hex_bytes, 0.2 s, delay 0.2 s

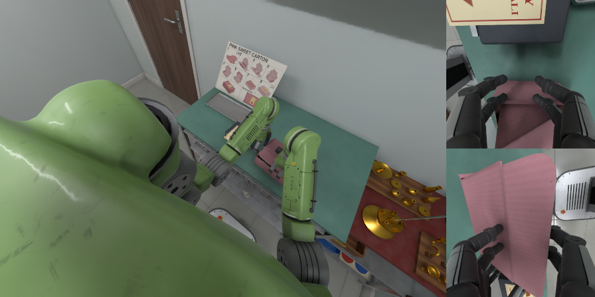R 254 610 254, 12 99 12, -70 17 -69, 56, tips 19 -36 146, 18 36 147, -18 36 146, -18 -40 147. L 186 677 401, 7 99 -8, 71 0 70, 45, tips 18 31 146, 18 -30 146, -18 -31 147, -18 30 146. Base. Camera 1557, 0 87 49, 100 0 0

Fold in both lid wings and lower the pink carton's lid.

7FE7F78369527FD7FFB3B80081F8028007CF7F28007D67F480081B7F4800800800800800800A45800800800800800800800800800800800800800800800
